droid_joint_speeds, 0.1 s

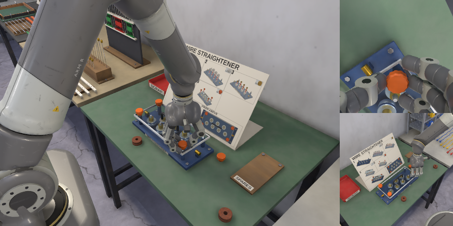R joints -6 29 16 117 -23 41 -134, 504 158 95, -1 0 -100, -89 45 1, 26, tips 0 -25 176, 30 15 176, 0 25 179, -30 15 176. Torso joints 766. Base. Camera 161 -420 725, 37 71 -60, 88 -48 -4

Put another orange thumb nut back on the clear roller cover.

[-0.35, -0.03, -0.44, 0.00, 0.43, -0.04, 1.78, 0.92, 0.000, 0.000, 0.000, 0.000, 0.000, 0.000, 0.000, 0.000, 0.000, 0.000, 0.000, 0.000, 0.000, 0.000, 0.000, 0.00]
